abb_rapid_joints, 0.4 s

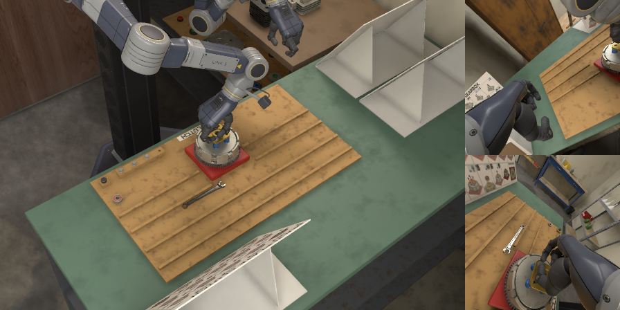R joints -7 82 -114 63 84 -103 166, 458 -51 109, 0 -3 -100, -8 -100 3, 0, tips 18 35 106, 20 55 108, 6 45 62, -10 43 56, -22 42 51. L joints -5 3 26 136 12 -103 -15, 362 259 202, 0 0 -100, -100 0 0, 24, tips 16 -20 106, 16 -74 108, 6 -44 74, -10 -40 66, -22 -39 59. Torso joints 632. Base. Camera 1306 -699 1303, -49 42 -76, 61 79 3
T_ROB_R: MoveAbsJ [-6.6,82.1,-113.8,63.0,84.0,-103.0,166.0], vmax, fine, tool0;
T_ROB_R: g_MoveTo 0.4;
T_ROB_R: Set_thumb [18.2,34.8,105.8];
T_ROB_R: Set_index [20.0,55.2,107.9];
T_ROB_R: Set_middle [6.1,45.3,62.4];
T_ROB_R: Set_ring [-10.0,43.2,55.7];
T_ROB_R: Set_little [-22.0,41.7,50.9];
T_ROB_L: MoveAbsJ [-4.9,2.8,26.3,135.8,12.0,-102.8,-15.0], vmax, fine, tool0;
T_ROB_L: g_MoveTo 24.0;
T_ROB_L: Set_thumb [16.1,-20.2,106.4];
T_ROB_L: Set_index [16.3,-74.4,107.9];
T_ROB_L: Set_middle [6.2,-43.9,73.9];
T_ROB_L: Set_ring [-9.7,-40.5,66.1];
T_ROB_L: Set_little [-21.5,-39.0,59.5];
Set_torso [632.2];
Set_base [0.0,0.0,0.0];

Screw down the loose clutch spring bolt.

T_ROB_R: MoveAbsJ [-4.5,85.7,-118.4,75.5,75.6,-96.5,155.4], vmax, fine, tool0;
T_ROB_R: g_MoveTo 7.9;
T_ROB_R: Set_thumb [18.2,29.0,105.7];
T_ROB_R: Set_index [21.8,60.1,107.8];
T_ROB_R: Set_middle [6.1,45.3,62.3];
T_ROB_R: Set_ring [-10.1,43.4,55.4];
T_ROB_R: Set_little [-21.6,41.8,51.0];
T_ROB_L: MoveAbsJ [-4.8,3.5,26.4,136.1,11.9,-103.8,-15.2], vmax, fine, tool0;
T_ROB_L: g_MoveTo 24.4;
T_ROB_L: Set_thumb [16.1,-20.1,106.4];
T_ROB_L: Set_index [15.9,-74.5,108.2];
T_ROB_L: Set_middle [6.2,-43.9,74.0];
T_ROB_L: Set_ring [-9.8,-40.5,66.2];
T_ROB_L: Set_little [-21.3,-39.0,59.5];
Set_torso [629.3];
